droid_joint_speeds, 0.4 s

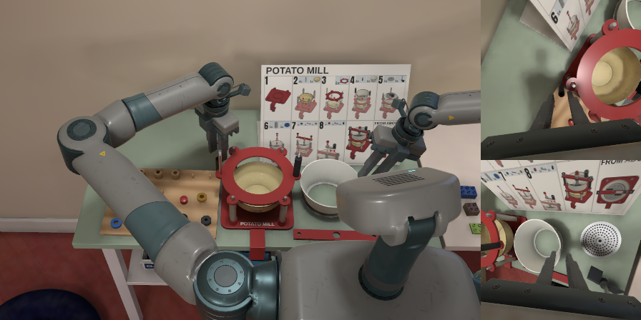R joints 117 37 -125 118 -71 48 -113, 528 -114 109, 0 31 -95, 1 -95 -31, 26. L joints 94 50 -94 104 92 -89 5, 600 292 105, 0 0 -100, -75 -66 0, 34. Torso joints 614. Base. Camera -299 214 1131, 65 1 -76, 3 -100 1

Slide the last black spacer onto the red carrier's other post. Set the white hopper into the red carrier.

[-0.11, -0.07, -0.03, -0.01, -0.14, -0.12, 0.09, 0.80, -0.10, -0.01, -0.03, 0.01, -0.08, 0.08, 0.02, 0.74, 0.000, 0.000, 0.000, 0.000]
